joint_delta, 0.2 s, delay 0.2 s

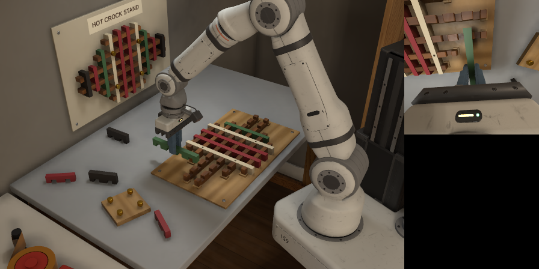R joints 65 22 114 0 43 5, 257 -429 878, 1 -1 -100, 94 34 0, 13. Torso joints 416. Base. Camera 803 534 1671, -46 -69 -56, -83 56 -2

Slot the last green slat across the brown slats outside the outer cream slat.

R560429628497447447487 B500500500
